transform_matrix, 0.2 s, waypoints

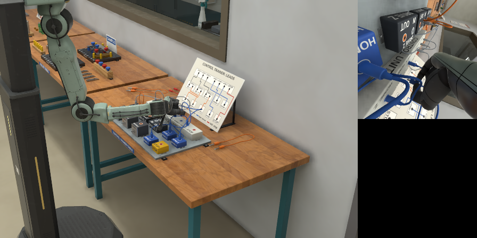R 652 -101 106, 92 -6 -38, 6 100 -2, 0, tips 23 42 129, 25 66 131, 8 54 76, -13 51 67. Base. Camera -482 -1840 1078, 48 76 -44, 84 -54 1
matrix: -0.383 0.057 0.922 0.652 0.005 0.998 -0.059 -0.101 -0.924 -0.018 -0.383 0.106; gripper: 0.000; thumb: 0.023 0.042 0.129; index: 0.025 0.066 0.131; middle: 0.008 0.054 0.076; ring: -0.013 0.051 0.067
base: 0.000 0.000 0.000

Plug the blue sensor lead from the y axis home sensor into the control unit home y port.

matrix: -0.376 0.057 0.925 0.651 0.001 0.998 -0.061 -0.100 -0.926 -0.022 -0.376 0.104; thumb: 0.023 0.050 0.125; index: 0.026 0.058 0.126
